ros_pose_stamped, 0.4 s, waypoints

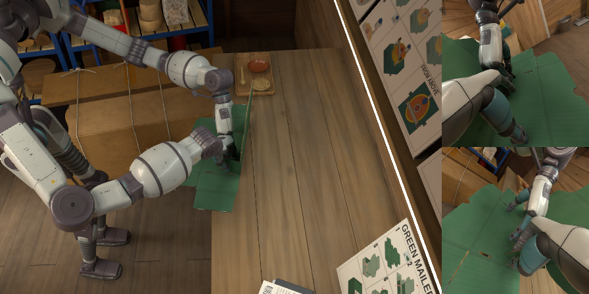R 703 -95 33, 22 -7 -97, 28 96 0, 0, tips 19 42 152, 26 59 152, 10 56 74. L 683 19 22, 3 -1 -100, -30 95 -2, 104, tips 20 3 153, 30 -121 154, 5 -122 155. Base. Camera 826 -1171 1278, -9 68 -73, 100 8 -5
right_pose: {position: {x: 0.7030, y: -0.0953, z: 0.0335}, orientation: {x: 0.140, y: 0.983, z: -0.018, w: 0.113}}
right_gripper: {position: 0.0000}
right_thumb: {thumb_x: 0.0194, thumb_y: 0.0416, thumb_z: 0.1516}
right_index: {index_x: 0.0264, index_y: 0.0587, index_z: 0.1523}
right_middle: {middle_x: 0.0097, middle_y: 0.0564, middle_z: 0.0741}
left_pose: {position: {x: 0.6834, y: 0.0190, z: 0.0219}, orientation: {x: -0.152, y: 0.988, z: -0.006, w: 0.012}}
left_gripper: {position: 0.1045}
left_thumb: {thumb_x: 0.0202, thumb_y: 0.0034, thumb_z: 0.1534}
left_index: {index_x: 0.0296, index_y: -0.1211, index_z: 0.1542}
left_middle: {middle_x: 0.0054, middle_y: -0.1219, middle_z: 0.1546}
base: {forward: 0.0000, left: 0.0000, turn_left: 0.000}

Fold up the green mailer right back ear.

right_pose: {position: {x: 0.7069, y: -0.0950, z: 0.0075}, orientation: {x: 0.136, y: 0.986, z: -0.015, w: 0.093}}
right_thumb: {thumb_x: 0.0249, thumb_y: 0.0717, thumb_z: 0.1395}
right_index: {index_x: 0.0309, index_y: 0.0336, index_z: 0.1377}
right_middle: {middle_x: 0.0090, middle_y: 0.0556, middle_z: 0.0788}
left_pose: {position: {x: 0.6839, y: 0.0171, z: -0.0043}, orientation: {x: -0.149, y: 0.989, z: -0.005, w: 0.003}}
left_gripper: {position: 0.1076}
left_thumb: {thumb_x: 0.0243, thumb_y: 0.0025, thumb_z: 0.1534}
left_index: {index_x: 0.0295, index_y: -0.1203, index_z: 0.1547}
left_middle: {middle_x: 0.0054, middle_y: -0.1300, middle_z: 0.1546}
base: {forward: 0.0006, left: -0.0002, turn_left: 0.000}
